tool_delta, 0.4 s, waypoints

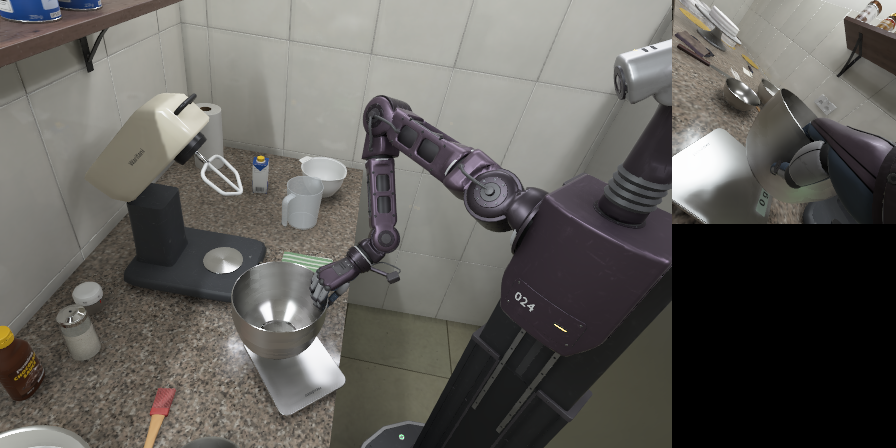R 58 688 597, -28 95 -15, -79 -32 -52, 0, tips 15 35 103, 17 45 104, 7 42 104, -11 43 102, -22 44 91. Camera 1714, 8 61 79, 99 -13 0

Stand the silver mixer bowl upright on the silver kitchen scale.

R524469509499509467501t499538472i499485492m497490494r500500500l500500500
